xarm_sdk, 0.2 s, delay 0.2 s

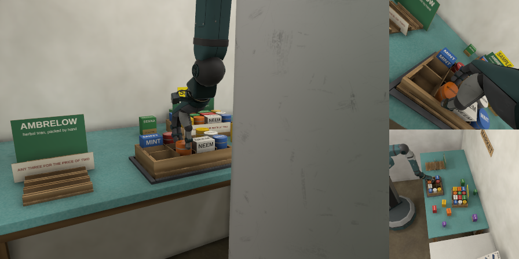R 315 473 86, 0 2 -100, 51 86 2, 52, tips 15 13 125, 21 80 125, 4 80 125. Base. Camera -332 33 322, 82 51 -25, 52 -85 0
arm.set_servo_cartesian([315.0, 472.5, 86.4, 179.0, -0.5, 149.4])
arm.set_gripper_position(461)
arm.move_thumb(15.0, 13.0, 124.7)
arm.move_index(21.1, 80.2, 125.4)
arm.move_middle(4.5, 79.8, 124.9)
base.move(0.0, 0.0, 0.0)

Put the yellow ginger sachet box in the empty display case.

arm.set_servo_cartesian([381.1, 468.1, 111.8, 179.3, 1.3, 146.0])
arm.set_gripper_position(453)
arm.move_thumb(15.0, 13.9, 124.7)
arm.move_index(21.0, 80.4, 125.2)
arm.move_middle(4.5, 79.9, 124.8)
